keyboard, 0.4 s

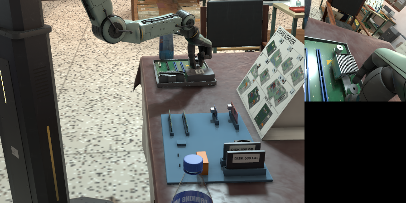R 191 580 1736, 2 100 2, 66 -3 75, 15, tips 20 32 148, 20 80 150, 8 53 90, -13 48 79. Base. Camera 1398, -1 40 92, 100 2 0

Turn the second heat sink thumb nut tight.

> f1 x6 thumb 0 4 0 index 0 -4 0
